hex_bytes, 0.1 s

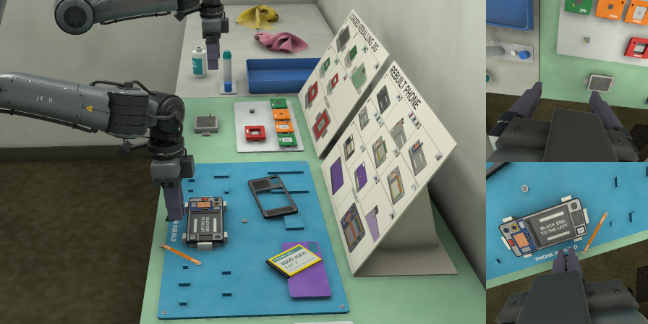R -137 654 1035, 8 99 -8, -9 -7 -99, 8. L -87 560 1683, 2 100 -2, -1 -2 -100, 94. Base. Camera 706, 0 47 88, 100 1 0

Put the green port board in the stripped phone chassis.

84B82480E7F37CD95DF04800800800800800800000800800800
